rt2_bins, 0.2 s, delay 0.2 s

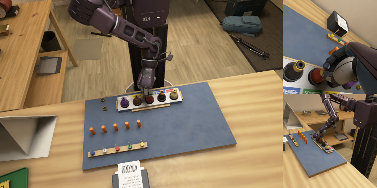R 461 -77 100, 4 -1 -100, 92 -39 4, 1, tips 12 33 103, 20 49 105, 5 45 102, -8 34 54, -18 33 49. Base. Camera 914 -144 719, -59 4 -81, 15 99 -6

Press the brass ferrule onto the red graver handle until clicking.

0 129 128 135 128 128 128 182 128 124 128 128 132 128 128 133 128 128 128 129 128 128 128 128 128 128
